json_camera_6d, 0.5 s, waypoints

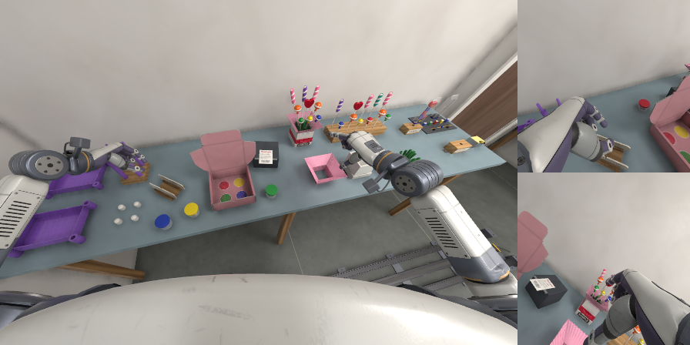R 261 -75 574, -26 2 96, -35 -94 -7, 72, tips 15 -12 123, 16 105 124, 6 44 74, -10 40 66, -21 39 60. L -400 -28 591, 53 40 75, 21 79 -57, 12, tips 15 -28 124, 15 -65 125, 6 -44 74, -10 -40 66, -22 -39 59. Base. Head 0 54. Camera 667, 0 -59 -81
{"right": {"position": [0.261, -0.075, 0.574], "rotation": [-0.901, 0.352, -0.253, -0.346, -0.936, -0.070], "gripper": 0.072, "thumb": [0.015, -0.012, 0.123], "index": [0.016, 0.105, 0.124], "middle": [0.006, 0.044, 0.074], "ring": [-0.010, 0.040, 0.066], "little": [-0.021, 0.039, 0.060]}, "left": {"position": [-0.400, -0.028, 0.591], "rotation": [0.824, -0.458, -0.333, 0.209, 0.792, -0.574], "gripper": 0.012, "thumb": [0.015, -0.028, 0.124], "index": [0.015, -0.065, 0.125], "middle": [0.006, -0.044, 0.074], "ring": [-0.010, -0.040, 0.066], "little": [-0.022, -0.039, 0.059]}, "base": [0.000, 0.000, 0.000], "head": [0.002, 0.944]}

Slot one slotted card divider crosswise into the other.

{"right": {"position": [0.261, -0.075, 0.575], "rotation": [-0.901, 0.352, -0.254, -0.346, -0.936, -0.070], "gripper": 0.072, "thumb": [0.015, -0.012, 0.123], "index": [0.016, 0.106, 0.124], "middle": [0.007, 0.043, 0.075], "ring": [-0.011, 0.040, 0.067], "little": [-0.021, 0.038, 0.060]}, "left": {"position": [-0.409, 0.001, 0.727], "rotation": [0.911, 0.127, -0.392, -0.347, 0.749, -0.565], "gripper": 0.012, "thumb": [0.015, -0.027, 0.124], "index": [0.014, -0.066, 0.125], "middle": [0.006, -0.044, 0.074], "ring": [-0.010, -0.041, 0.066], "little": [-0.021, -0.039, 0.059]}, "base": [0.000, 0.000, 0.000], "head": [0.004, 0.943]}
